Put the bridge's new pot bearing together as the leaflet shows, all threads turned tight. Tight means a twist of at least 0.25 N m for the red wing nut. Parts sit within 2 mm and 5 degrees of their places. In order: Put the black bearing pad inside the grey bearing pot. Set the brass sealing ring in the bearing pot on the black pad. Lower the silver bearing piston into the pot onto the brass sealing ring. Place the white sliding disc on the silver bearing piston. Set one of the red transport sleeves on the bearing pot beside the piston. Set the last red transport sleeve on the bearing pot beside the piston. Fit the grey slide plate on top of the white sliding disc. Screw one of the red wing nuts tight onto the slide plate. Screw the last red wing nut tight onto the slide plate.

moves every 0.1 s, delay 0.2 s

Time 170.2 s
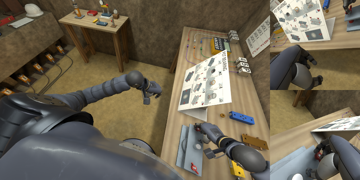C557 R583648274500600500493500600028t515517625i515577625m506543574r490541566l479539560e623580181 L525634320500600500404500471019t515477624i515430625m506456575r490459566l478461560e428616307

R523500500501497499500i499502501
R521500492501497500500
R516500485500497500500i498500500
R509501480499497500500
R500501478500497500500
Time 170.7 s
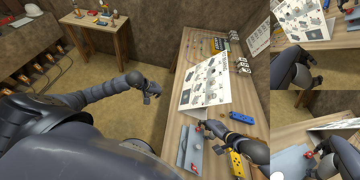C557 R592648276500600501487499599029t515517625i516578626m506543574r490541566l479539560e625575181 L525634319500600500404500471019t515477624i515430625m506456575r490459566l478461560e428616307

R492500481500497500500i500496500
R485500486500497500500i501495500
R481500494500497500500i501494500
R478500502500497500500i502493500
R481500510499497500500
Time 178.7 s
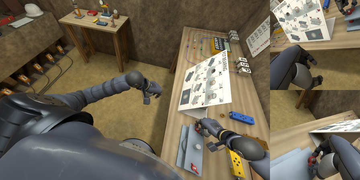C557 R587650279500600500492500600010t512529624i516563625m506543570r490541562l478540556e622584183 L525634320500600500404500471019t515477624i515430625m506456575r490459566l478461560e428616307

R501501499500530500500m500500502r500500501
R502501499500523500500t506501500r500500501l500500501
R502500499500512499500
hold
hold
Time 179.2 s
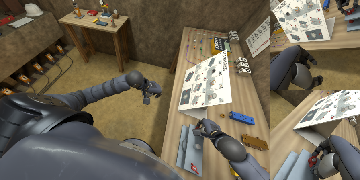C557 R587650279499600501542500591011t508528624i517564625m506543572r490540564l479540558e612600182 L525634319500600500404500471019t515477624i515430625m506456575r490459566l478461560e428616307

R502501499499509500500
R502501499499517500500e487519508
R502501499499521500500
R502501499499520499500
R502500499500514499500t508500501
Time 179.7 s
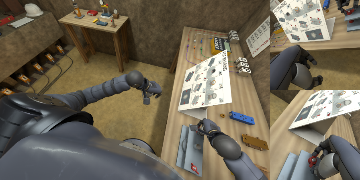C557 R587650279499600500554500584011t508528624i517564625m506544573r490540564l479539558e608605184 L525634319500600500404500471019t515477624i515430625m506456575r490459566l478461560e428616307

hold
R501500499500500500500
hold
hold
hold
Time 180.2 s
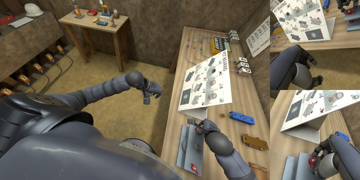C557 R587650279500600501568500573011t505528623i517563625m506544573r490540564l479539558e603611186 L525634319500600500404500471019t515477624i515430625m506456575r490459566l478461560e428616307

hold
R501500499500502500500
R501500499500508500500
R501500499499516500500
R501500499499520499500
R501500499499519499500
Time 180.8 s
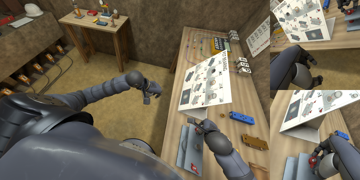C557 R587650279499600502573500569011t505528623i517563625m506544573r490540564l479539558e602612187 L525634319500600500404500471019t515477624i515430625m506456575r490459566l478461560e428616307

R501500498499513500500
hold
hold
R500500499500500500500
hold
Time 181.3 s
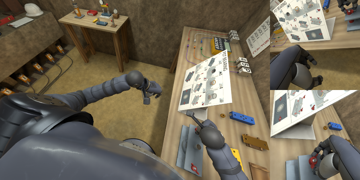C557 R587650279499600501585500552010t502528623i518563625m506544573r490540564l479539558e595619191 L525634319500600499404500471019t515477624i515430625m506456575r490459566l478461560e428616307

hold
hold
R500500500500500500500
hold
hold
hold
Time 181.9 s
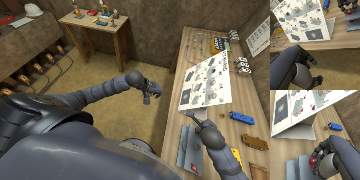C557 R587650280499600502584500554011t502528623i517563625m506544573r490540564l479539558e595619191 L525634319500600500404500471019t515477624i515430625m506456575r490459566l478461560e428616307

R500500500500500500500
hold
hold
hold
hold
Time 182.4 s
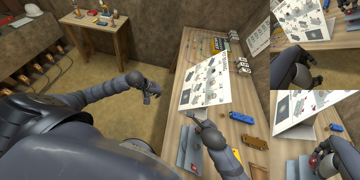C557 R587650280498600503583500556011t502528623i517563625m506544573r490540564l479539558e596618190 L525634320500600500404500471019t515477624i515430625m506456575r490459566l478461560e428616307

R500500499498492498500t511500501i498502500m500500501r500500501
R501500498498479498500t510495501i498507500l500500501
R501500498499472499500t509489501i498513500m500500501r500500501
R500497498500474500500t508487501i499516500m500500501r500500501
R500485499501484500500t506489501i499513500
R503474499t503495500i500505500
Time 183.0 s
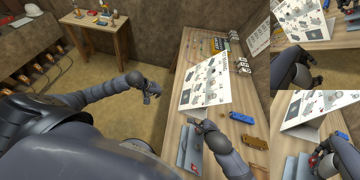C557 R587650279500600500566500575017t510524624i516568625m506544573r490540565l478539559e603611186 L525634320500600500404500471019t515477624i515430625m506456575r490459566l478461560e428616307

R520472495e521473495
R539477490e529453484
R550484486e530438477
R553489484
R544492487
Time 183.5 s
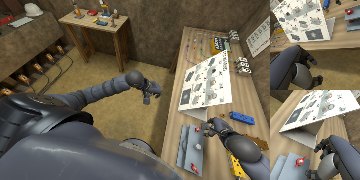C557 R596639277500600501555499584033t515514624i515580625m506544574r490540566l478539559e615596181 L525634319500600499404500471019t515477624i515430625m506456575r490459566l478461560e428616307

R533494491
R527495493e506463495
R528495493e496487487
R533495491
R536495489
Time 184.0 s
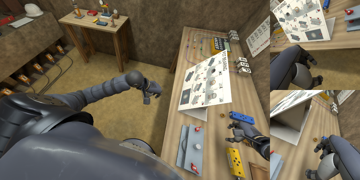C557 R617635271500600501555499584033t515514624i515580625m506544574r490540566l478539559e624565174 L525634320500600500404500471019t515477624i515430625m506456575r490459566l478461560e428616307

R529496491
R519498494
R509499498
hold
R500500500
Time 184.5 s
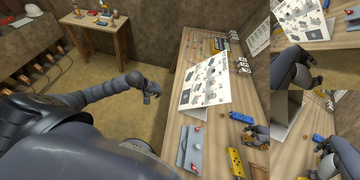C557 R632633267499600501555500584033t515514624i515580625m506544574r490540566l478539559e619569167 L525634320500600500404500471019t515477624i515430625m506456575r490459566l478461560e428616307

hold
hold
hold
hold
hold
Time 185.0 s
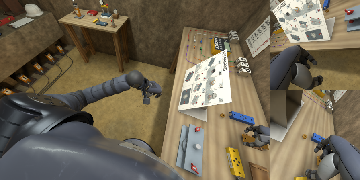C557 R633633267500600501555499584033t515514624i515580625m506544574r490540566l478539559e619569167 L525634320500600500404500471019t515477624i515430625m506456575r490459566l478461560e428616307

hold
hold
hold
hold
hold
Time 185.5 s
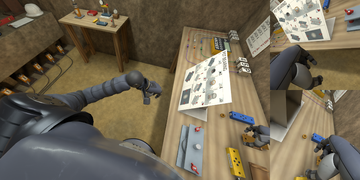C557 R633633267500600501555499584033t515514624i515580625m506544574r490540566l478539559e619569166 L525634320500600500404500471019t515477624i515430625m506456575r490459566l478461560e428616307

done
